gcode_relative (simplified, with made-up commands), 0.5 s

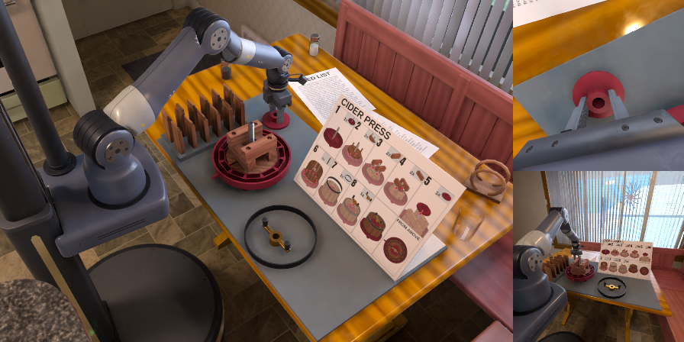R 638 159 783, -1 0 -100, 0 -100 0, 38. Base. Camera -15 -916 1862, 32 60 -73, 88 -48 0

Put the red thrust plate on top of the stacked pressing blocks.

G91 G1 X-15.9 Y-12.0 Z83.7 A-0.3 B-0.3 C0.1 S30.3
